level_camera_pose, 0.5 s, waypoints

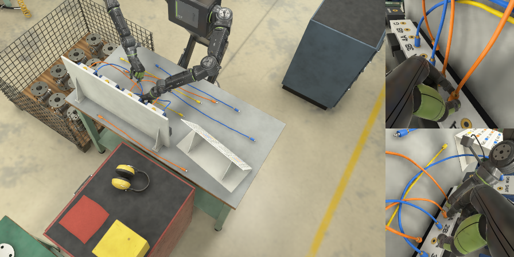R -295 1591 1196, -35 83 -43, 85 9 -53, 19, tips 15 23 124, 15 70 126, 6 43 74, -10 40 66, -22 39 60. L -243 1690 1027, -22 72 -66, 81 -25 -54, 2, tips 16 -34 125, 16 -57 126, 6 -45 63, -10 -43 56, -22 -42 51. Base. Camera 2550, 3 88 48, 100 -3 0
R426898549465583457585509447019t500500500i500500500m500500500r500500500l500500500 L439923507478572434581475446002t500500500i500500500m500500500r500500500l500500500 B500500500

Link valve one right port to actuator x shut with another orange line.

R420915556473587458584500446018t501501500i500500501 L439922507478572434581475446000t505477491i505524489m500500501l501500500
